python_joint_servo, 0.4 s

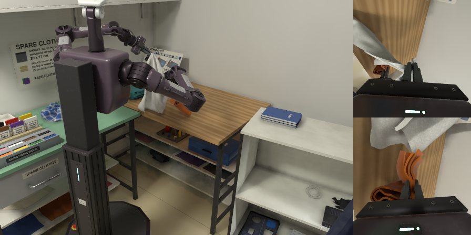R joints 45 45 -47 107 -58 -54 18, 610 -176 974, 71 2 -71, 71 3 71, 10. L joints 114 44 -101 96 -42 4 40, 654 66 1197, 60 -52 -60, 66 -10 75, 4. Torso joints 750. Base. Camera -1026 -919 1661, 82 38 -43, 43 -90 2
right.servo_j([0.786, 0.790, -0.818, 1.864, -1.008, -0.946, 0.309])
right.gripper.move(0.010)
left.servo_j([1.993, 0.769, -1.759, 1.677, -0.737, 0.065, 0.695])
left.gripper.move(0.004)
torso.move(0.750)
base.move(0.000, 0.000, 0.000)

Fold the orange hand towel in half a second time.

right.servo_j([0.783, 0.803, -0.804, 1.860, -1.025, -0.930, 0.321])
right.gripper.move(0.005)
left.servo_j([1.990, 0.755, -1.756, 1.676, -0.737, 0.056, 0.703])
left.gripper.move(0.002)
